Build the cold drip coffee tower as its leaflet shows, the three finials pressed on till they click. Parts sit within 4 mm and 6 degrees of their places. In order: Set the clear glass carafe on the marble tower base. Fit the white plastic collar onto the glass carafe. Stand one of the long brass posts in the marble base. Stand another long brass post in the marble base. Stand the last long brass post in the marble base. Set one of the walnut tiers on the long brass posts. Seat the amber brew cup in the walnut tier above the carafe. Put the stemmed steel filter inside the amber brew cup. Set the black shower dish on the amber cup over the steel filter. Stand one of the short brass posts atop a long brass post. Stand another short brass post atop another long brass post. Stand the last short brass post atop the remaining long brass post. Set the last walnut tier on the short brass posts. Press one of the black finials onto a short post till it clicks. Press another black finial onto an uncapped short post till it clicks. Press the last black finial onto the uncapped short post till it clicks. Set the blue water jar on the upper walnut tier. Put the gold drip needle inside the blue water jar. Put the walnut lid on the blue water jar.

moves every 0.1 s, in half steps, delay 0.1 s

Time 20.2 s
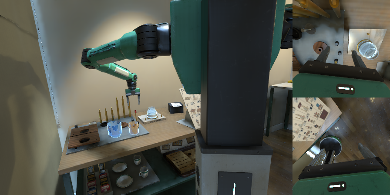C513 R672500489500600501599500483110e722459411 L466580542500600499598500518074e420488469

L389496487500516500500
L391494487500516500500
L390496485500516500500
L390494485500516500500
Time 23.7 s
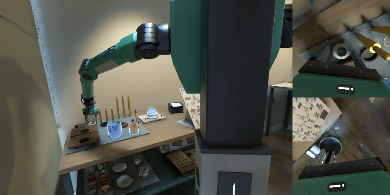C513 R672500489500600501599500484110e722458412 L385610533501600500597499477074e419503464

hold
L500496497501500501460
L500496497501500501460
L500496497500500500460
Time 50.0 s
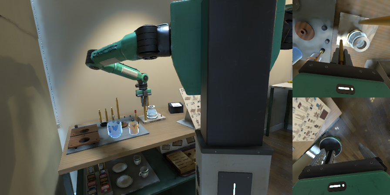C513 R672500489500600501599500484110e721460412 L490581533501600499593500537015e425490476

hold
L499498499
L499488499
L499472499
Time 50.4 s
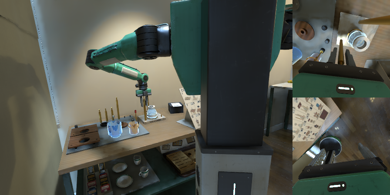C513 R672500489500600501599500483110e721460412 L490581532501600499593500537028e425490476

L500448500e496480496
L501424499e495472494
L501414499e490466493
Re498506504 L499418499
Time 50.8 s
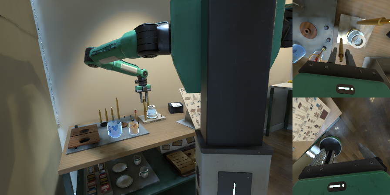C513 R672500489500600501599500484110e722458412 L490571533501600499593500537028e423485474

L491428503500500500506
L483442508
L464468512
L450486520
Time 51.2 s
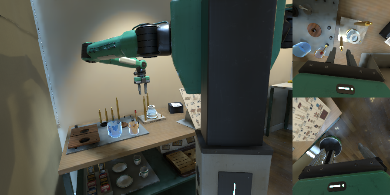C513 R672500489500600501599500484110e722459412 L488556534501600499593499537034e421480472

L433498528
L417506534
L405508539
L404510541
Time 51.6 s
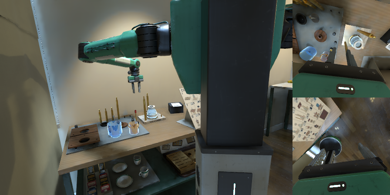C513 R672500489500600501599500484110e722459412 L475555540501600499593499537034e418480468

L401508541
L401508541
L405508539
L412508538e508502512
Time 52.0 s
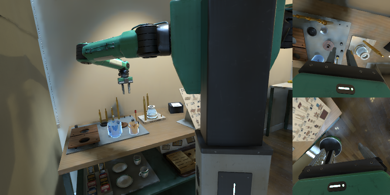C513 R672500489500600501599500483110e722459412 L454557549501600499593499537034e417482466

L424508533e511500517
L437508526
L453506517
L470502512
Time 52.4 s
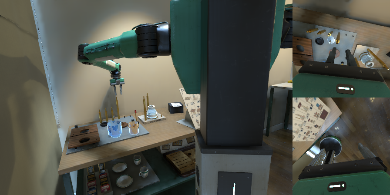C513 R672500489500600501599500483110e722459412 L437559557501600499593499537034e418482468

L483500505501500501500
hold
hold
hold
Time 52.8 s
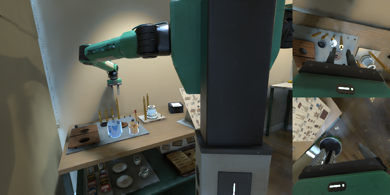C513 R672500489500600501599500484110e722459412 L432560559501600500593499537034e419483469

hold
hold
L501496499
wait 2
L503498497
hold
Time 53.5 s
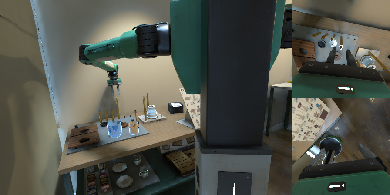C513 R672500489500600501599500483110e722459412 L433560559501600500593499537034e419483469

L500500497
L500516497
L503532497
L503544497
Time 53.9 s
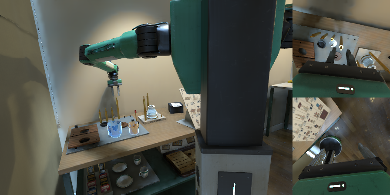C513 R672500489500600501599500484110e722459412 L433562559501600500593499537034e419483469

L500550497
L500552497
L501552499e514516515
L501552499e515516516
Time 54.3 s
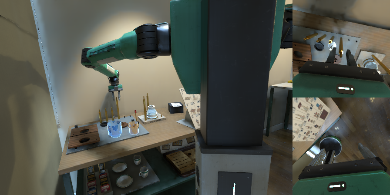C513 R672500489500600501599500484110e722459412 L433574559501600499593499537034e421487471

L501548499e515516516
L500538497
L500524497
hold
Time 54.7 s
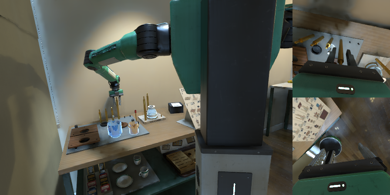C513 R672500489500600501599500484110e722459412 L433583559501600499593499537034e423490474

hold
hold
L501498499501500501466
hold
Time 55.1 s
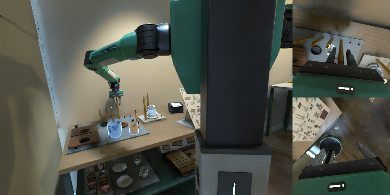C513 R672500489500600501599500484110e722459412 L433584559501600500593499537034e423491474

hold
hold
L500496497
L500494497
L500484497
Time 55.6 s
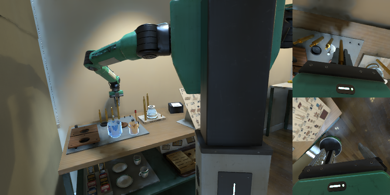C513 R672500489500600501599500483110e722459412 L433584559500600500593500537015e423491474

L501468499
L504452499
L510442496
L527442494
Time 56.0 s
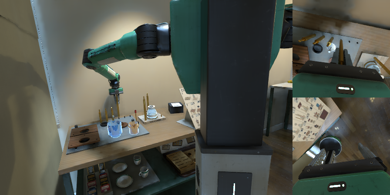C513 R672500489500600501599500484110e722459412 L434577559500600500593499537015e422489472

L548450490
L570456490
L587456487e505482509
L600456483499500499500e509482516
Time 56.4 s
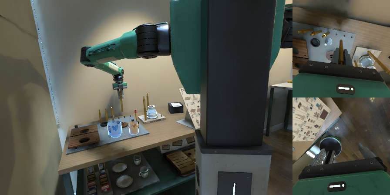C513 R672500489500600501599500483110e722459412 L445567557500600500593500537015e420485470

L604456482e513484520
L605458484
L604454485
L604458482
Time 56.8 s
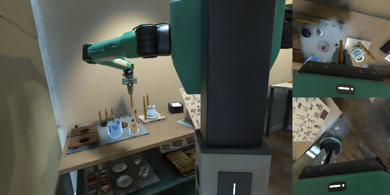C513 R672500489500600501599500483110e721459412 L467558554500600500593500537015e422482473

L605456484
L605462484e533488541
L607470482e541486544
L607480482e544492547
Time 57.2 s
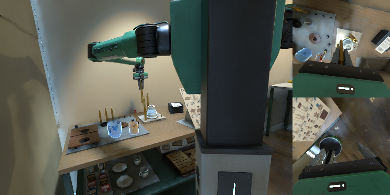C513 R672500489500600501599500484110e721459412 L489550550500600500593500537015e427479480

L602490484e547498544
L591500486e547502544
L578508487e543506540
L565516488e540506534
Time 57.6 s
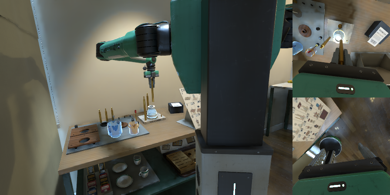C513 R672500489500600501599500484110e722459412 L510549547500600499593500537015e437478489

L558524489
L548522490
L534516493499502499500
L517508495
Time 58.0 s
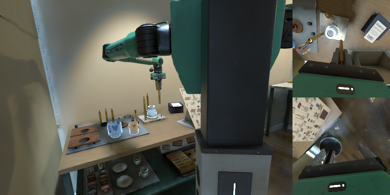C513 R672500489500600501599500484110e722459411 L522554545500600499593500537015e444480495

L506502497
hold
hold
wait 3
L496498498
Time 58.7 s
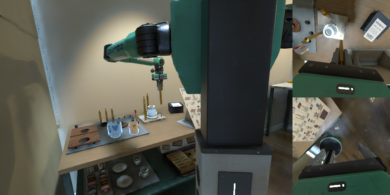C513 R672500489500600501599500483110e722459411 L523554545501600499593500536015e446481496

L494498497
hold
hold
hold
L500518497
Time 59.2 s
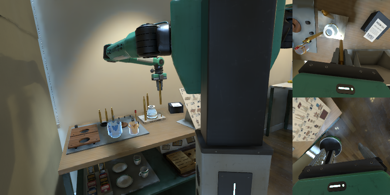C513 R672500489500600501599500483110e722459411 L523554545501600499593500536015e445481495

L500536497503500500500
L499550496
L499552496503500500500e511520506
L499542496
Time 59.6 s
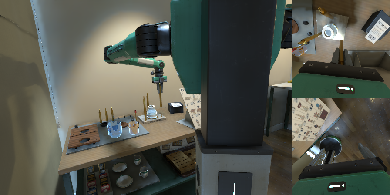C513 R672500489500600501599500484110e722459411 L523561545501600500593500536015e446484496

L499524499503500500500
L499512499
hold
L500498497
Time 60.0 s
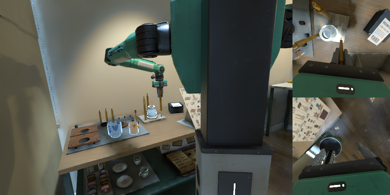C513 R672500489500600501599500484110e722459411 L523568545500600501593499536015e447487496

hold
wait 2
L499510499
L497524500
L496530498
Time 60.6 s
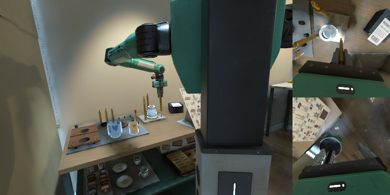C513 R672500489500600501599500483110e722459411 L523569545500600501593499536015e447487496

L497528497
L500524497
L499520499500500500500
L499520499
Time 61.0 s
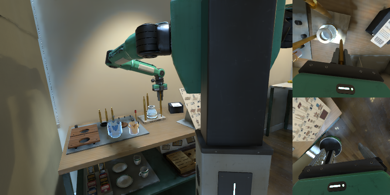C513 R672500489500600501599500484110e722459411 L523576545500600501593499536015e448490496

L499522499
L499518499
L499512499
hold
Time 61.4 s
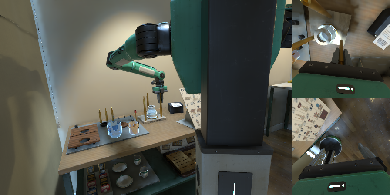C513 R672500489500600501599500484110e722459411 L523580545500600500593500536015e449493497

hold
hold
L497498497500500500513
hold
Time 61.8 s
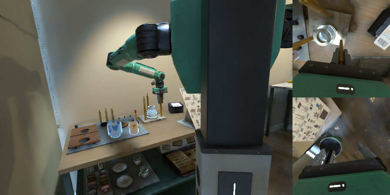C513 R672500489500600501599500484110e722459411 L523581545500600501593499536015e449493497

hold
hold
L500488497e504492504
L499468499e501482504
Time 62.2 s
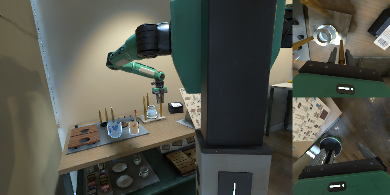C513 R672500489500600501599500483110e722459411 L522581545500600500593500536028e449493497

L499440499e496474501
L499418499e489464497
L499408499e487460495
L497414500e492464497
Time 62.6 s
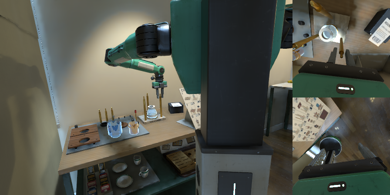C513 R672500489500600501599500484110e722459411 L522567545500600501593499536028e447487496

L486432500500500500540
L469450502500500500540
L448470503499500499537
L426490503
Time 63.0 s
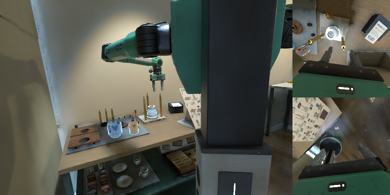C513 R672501489500600501599500483110e722459411 L518554546501600501593499536069e443481494

L407510503
L395522499e449502454
L391530495
L391534492
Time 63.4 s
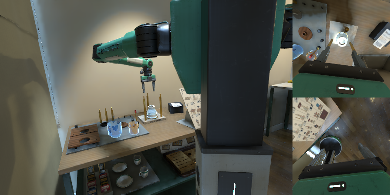C513 R672500489500600501599500484110e722459411 L498557546501600500593499536073e432481485

L391538489500500503500
L391540487
L393540482e465504454
L393538477
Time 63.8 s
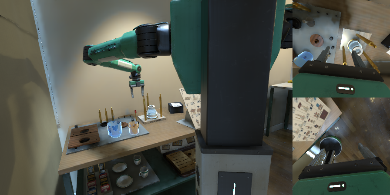C513 R672500489500600501599500483110e722459411 L475566544500600500593500536073e422484473

L396536471
L396540466
L399540463
L401538459
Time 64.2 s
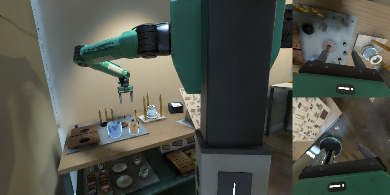C513 R672500489500600501599500483110e722459412 L453574539500600500593499536073e415484462

L404538453
L405538449500500500500
L407538445
L410536442
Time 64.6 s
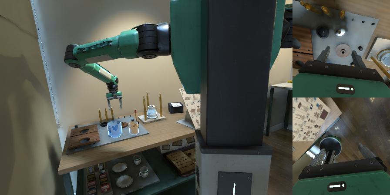C513 R672500489500600501599500483110e722459412 L432583529501600500593499536073e409485450

L411536438
L414536435
L417536432
L422534431
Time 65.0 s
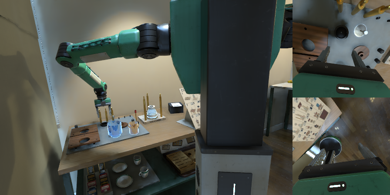C513 R672500489500600501599500483110e722459412 L413591516501600501593499536073e406484440

L431530436
L445522447
L460516461
L474510472
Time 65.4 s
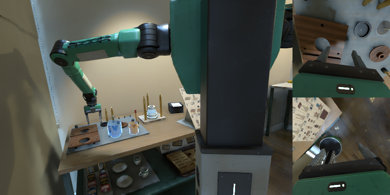C513 R672500489500600501599500483110e722459412 L400598504501600501593499536073e404482433

L485506484
hold
hold
hold
